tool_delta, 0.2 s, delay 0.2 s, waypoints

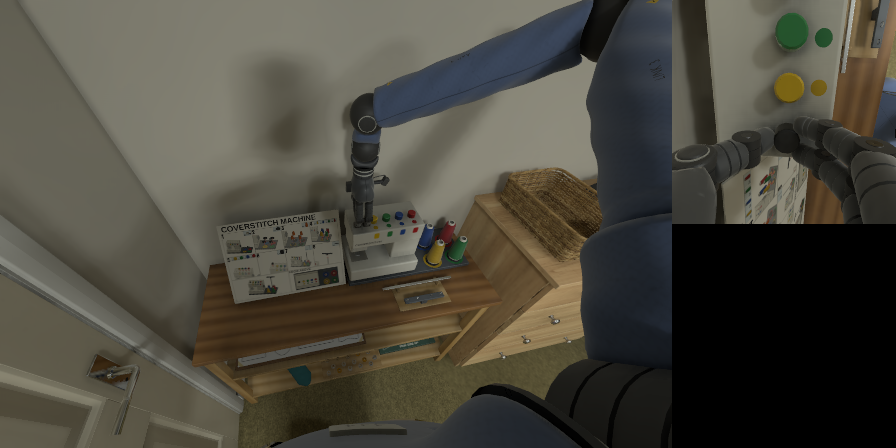R 77 600 620, 0 100 0, 17 0 -99, 17, tips 0 -20 176, 15 19 178, -15 19 178. Base. Camera 875, 0 71 70, 100 0 0

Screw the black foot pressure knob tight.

R502500500500500549484t500508497i500494498m500491497 B500500500
